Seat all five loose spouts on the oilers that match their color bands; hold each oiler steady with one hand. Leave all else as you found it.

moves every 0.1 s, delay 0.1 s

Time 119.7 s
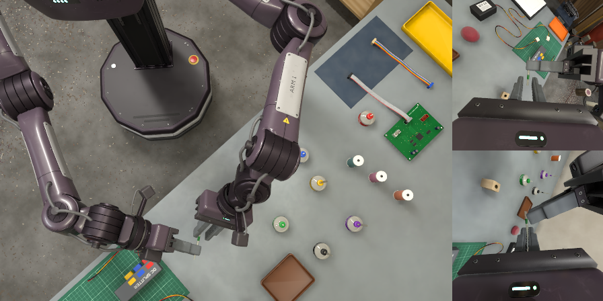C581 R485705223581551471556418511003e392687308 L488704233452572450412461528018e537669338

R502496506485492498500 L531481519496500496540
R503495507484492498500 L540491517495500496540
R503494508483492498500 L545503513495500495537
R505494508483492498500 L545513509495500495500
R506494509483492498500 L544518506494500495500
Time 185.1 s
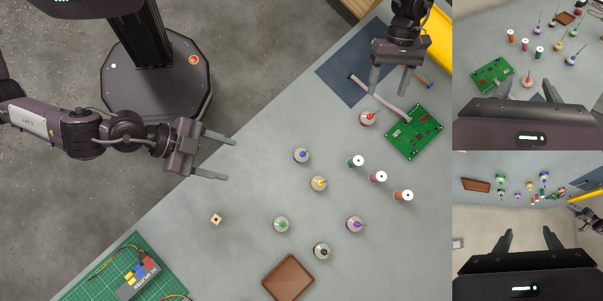C581 R503687272589541480523500597064e376691305 L599716317496566425400500505064e542651417

L482495497
L491499499
hold
hold
hold
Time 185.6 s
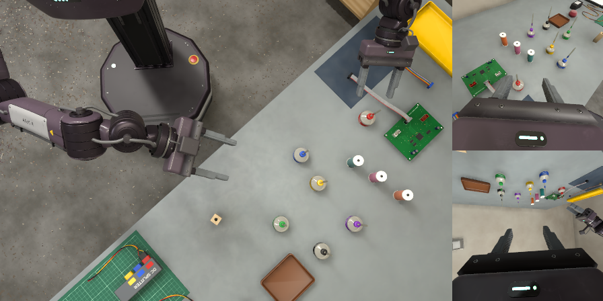C581 R503687272589541480523500597064e376691305 L593715316496566425400500505064e539650421

hold
hold
hold
hold
hold
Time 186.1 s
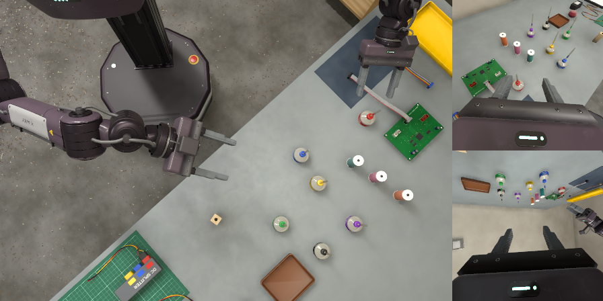C581 R503687272589541479523500597064e376691305 L593714316496566425400500505064e539650421

hold
hold
hold
hold
hold
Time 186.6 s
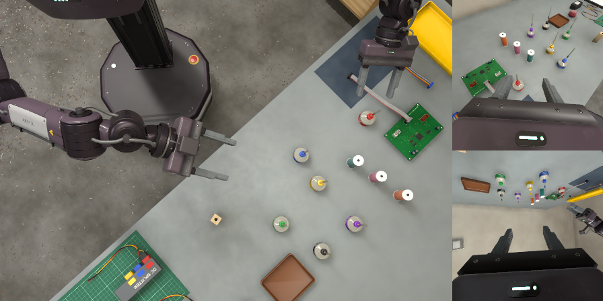C581 R503687272589541479523500597064e376691305 L593714316496566425400500505064e539650421

done
